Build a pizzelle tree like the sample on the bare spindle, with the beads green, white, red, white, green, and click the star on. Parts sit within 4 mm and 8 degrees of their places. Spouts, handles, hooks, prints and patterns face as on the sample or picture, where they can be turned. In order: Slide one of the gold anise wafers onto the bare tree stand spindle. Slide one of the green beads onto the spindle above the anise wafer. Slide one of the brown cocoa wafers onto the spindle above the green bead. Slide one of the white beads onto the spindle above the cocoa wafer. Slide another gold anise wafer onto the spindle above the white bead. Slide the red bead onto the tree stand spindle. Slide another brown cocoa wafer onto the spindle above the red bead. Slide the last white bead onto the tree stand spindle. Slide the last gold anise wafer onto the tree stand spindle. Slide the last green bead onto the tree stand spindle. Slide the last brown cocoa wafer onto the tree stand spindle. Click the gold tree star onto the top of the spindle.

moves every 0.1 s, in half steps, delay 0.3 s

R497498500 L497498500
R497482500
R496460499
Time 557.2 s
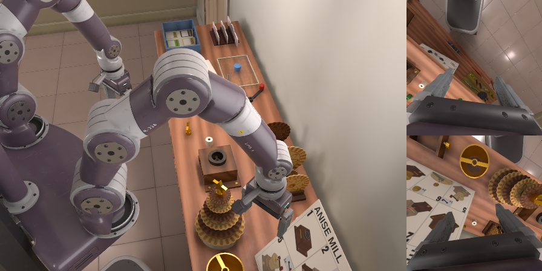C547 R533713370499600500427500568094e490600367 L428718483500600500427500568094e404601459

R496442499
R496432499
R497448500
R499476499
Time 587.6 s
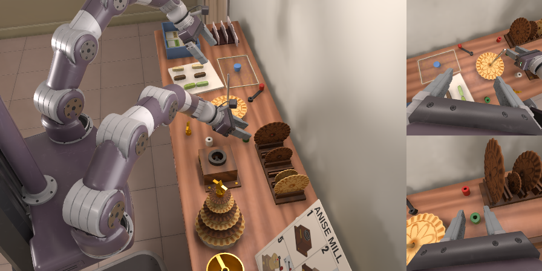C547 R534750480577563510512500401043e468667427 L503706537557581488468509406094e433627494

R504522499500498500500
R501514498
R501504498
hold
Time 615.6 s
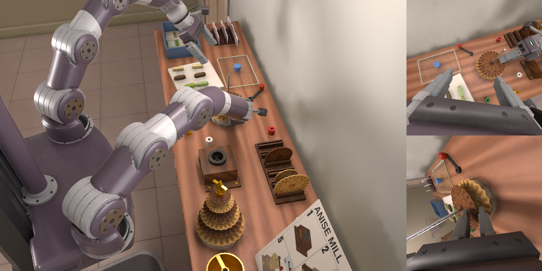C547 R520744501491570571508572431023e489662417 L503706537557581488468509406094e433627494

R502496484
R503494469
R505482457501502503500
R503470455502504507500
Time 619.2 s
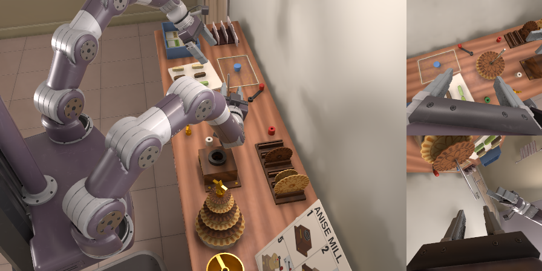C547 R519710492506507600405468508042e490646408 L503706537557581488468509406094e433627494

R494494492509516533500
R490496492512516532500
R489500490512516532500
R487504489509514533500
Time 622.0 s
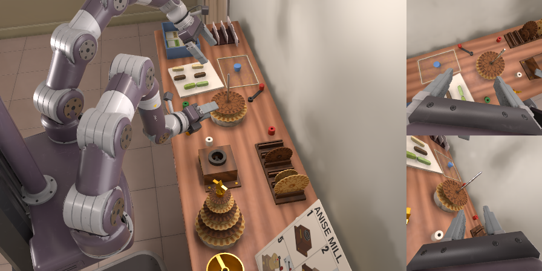C547 R503723480570529565552417481042e457639423 L503706537557581488468509406094e433628494

R496518492511522529500
R496520492511522529500
R496520494513522528500
R496520494511522527500
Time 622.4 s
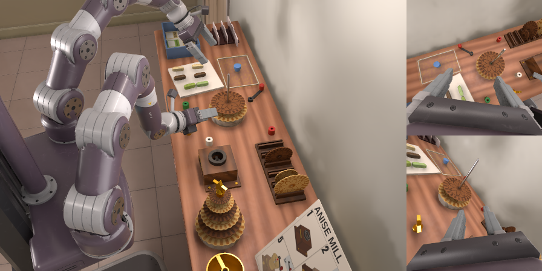C547 R502727479572539557564432465042e454639423 L503706537557581488468509406094e433628494

R498520493511522527500
R498520495513522528500
R498522495512524526500
R498522495512524526500
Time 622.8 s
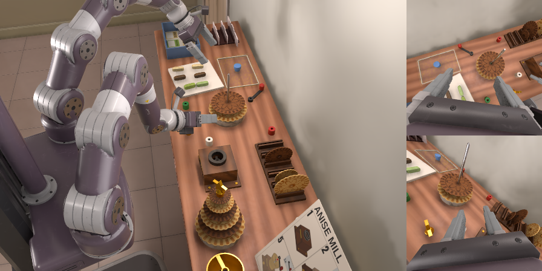C547 R502731478572549549569450448042e453638423 L503706537557581488468509406094e433628494

R498522495512524526500
R500524494512524526500
R499526496512526526500
R499528496512526526500
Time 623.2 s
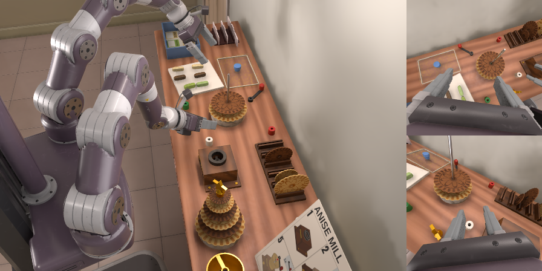C547 R501737477569560540565472430042e454639424 L503706537557581488468509406094e433628494

R499532496512526526500
R499534496513524524500
R501532498509518518500
R501530498505510510500
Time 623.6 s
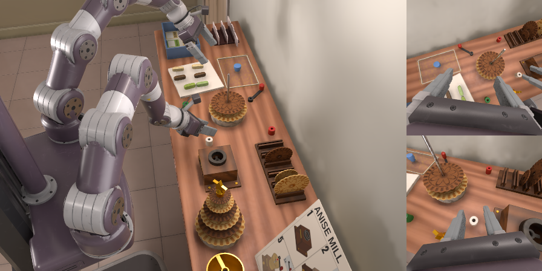C547 R501743477564569534555489418042e455641425 L503706537557581488468509406094e433628494

R501516498
hold
R499498497500500500500
hold
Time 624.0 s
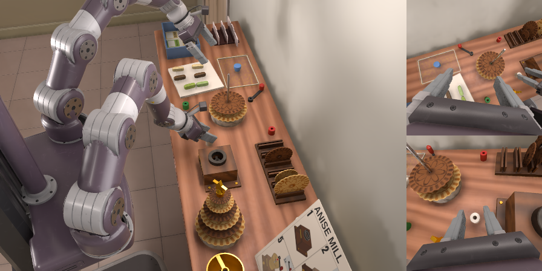C547 R502750477560574530546499411042e457646427 L503706537557581488468509406094e433628494

hold
hold
hold
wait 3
R500506500
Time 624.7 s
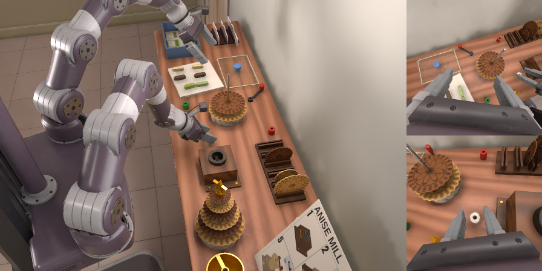C547 R502751477560574530546500411042e457646427 L503706537557581488468509406094e433628494

R500516500502502501500
R502524501
R502528501
R502522501
R501514498
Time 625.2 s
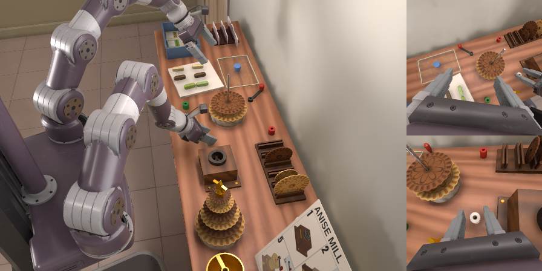C547 R502753478560574530545500411042e458648428 L503706537557581488468509406094e433628494

hold
hold
R499498497
hold
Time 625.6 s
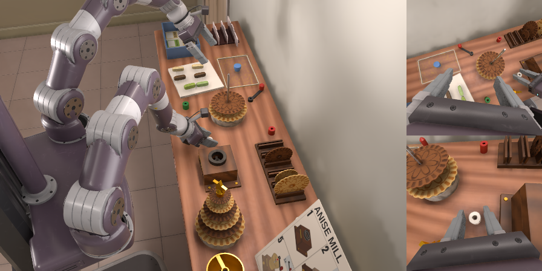C547 R502758478560574530545500411042e458653429 L503706537557581488468509406094e433628494

R499498497500500500480
hold
hold
hold
hold
